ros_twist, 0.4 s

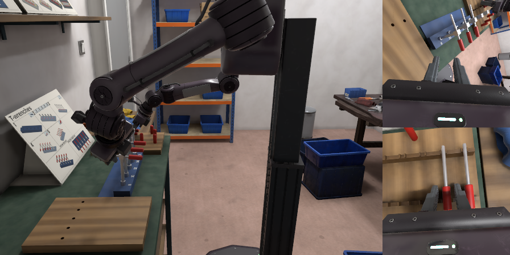R 583 -215 47, 57 10 -82, 17 -98 0, 30. L 396 366 218, 22 -69 -69, -40 -71 58, 27. Base. Camera 71 1086 568, 15 -93 -34, -99 -16 -1

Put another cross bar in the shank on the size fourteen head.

right_twist: {linear: {x: 0.001, y: 0.000, z: -0.001}, angular: {x: 0.00, y: 0.00, z: 0.00}}
right_gripper: {position: 0.000}
left_twist: {linear: {x: 0.000, y: 0.000, z: 0.000}, angular: {x: 0.00, y: 0.00, z: 0.00}}
left_gripper: {position: 0.027}
cmd_vel: {linear: {x: 0.000, y: 0.000}, angular: {z: 0.000}}
